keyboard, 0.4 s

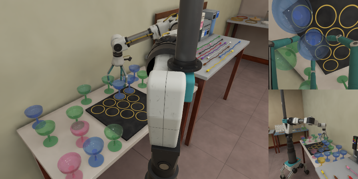R -102 649 1071, 0 100 0, -21 0 -98, 88, tips 0 -50 199, 43 25 200, -45 25 200. Base. Camera 771, 0 55 84, 100 0 0

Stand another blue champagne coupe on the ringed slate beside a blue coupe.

> a11 r26 s7 z11 thumb 0 -6 0 index 4 2 0 middle -2 2 0
